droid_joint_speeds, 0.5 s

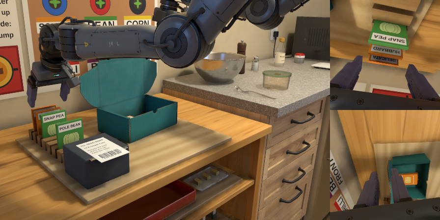R joints 45 -10 11 63 -37 -102 -56, 668 -141 274, 14 14 -98, -99 0 -14, 26. L joints 34 3 12 58 -11 -63 -8, 715 308 149, 50 -6 -87, 12 99 0, 85. Torso joints 777. Base. Camera -111 760 406, 61 -73 -31, -76 -65 1

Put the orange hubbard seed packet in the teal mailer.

[0.00, 0.00, 0.00, 0.00, 0.00, 0.00, 0.00, 0.72, 0.10, 0.03, -0.04, -0.34, 0.04, 0.24, -0.03, 0.12, 0.000, 0.000, 0.000, 0.000]
